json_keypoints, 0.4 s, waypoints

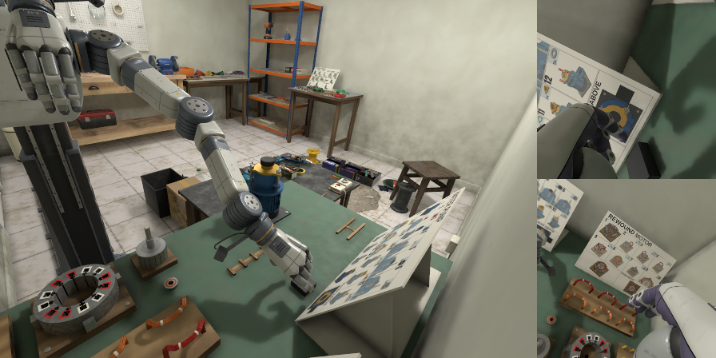R 440 115 430, 0 0 -100, 100 0 0, 96, tips 15 -12 123, 21 106 124, 4 106 125, -13 107 122, -28 104 102. L 746 461 36, 11 50 -86, -99 -4 -15, 41, tips 15 -9 124, 15 -85 125, 6 -44 74, -10 -40 66, -21 -39 59. Base. Camera 1022 130 537, -69 54 -48, 59 81 6
{"right": {"points": [439.5, 114.6, 549.6, 382.0, 115.0, 429.4, 498.0, 115.2, 429.8], "thumb": [15.0, -12.1, 123.1], "index": [21.1, 105.7, 124.2], "middle": [4.0, 106.3, 125.3], "ring": [-12.5, 106.7, 121.6], "little": [-28.1, 104.4, 102.2]}, "left": {"points": [733.5, 401.3, 139.1, 716.2, 459.6, 31.2, 776.3, 462.2, 40.2], "thumb": [15.1, -8.7, 124.4], "index": [15.2, -85.3, 125.3], "middle": [6.2, -43.7, 74.1], "ring": [-9.7, -40.1, 65.9], "little": [-21.1, -39.3, 59.4]}, "base": [0.0, 0.0, 0.000]}

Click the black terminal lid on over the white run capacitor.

{"right": {"points": [439.6, 114.7, 549.6, 382.0, 115.1, 429.4, 498.0, 115.3, 429.8], "ring": [-12.6, 106.7, 121.6]}, "left": {"points": [735.4, 413.2, 121.9, 718.1, 471.4, 14.0, 778.1, 474.1, 22.9], "thumb": [15.2, -8.4, 124.4], "index": [15.2, -85.5, 125.3], "middle": [6.2, -43.9, 73.5], "ring": [-9.8, -40.3, 66.0], "little": [-20.8, -39.3, 59.2]}, "base": [0.1, 0.0, 0.000]}
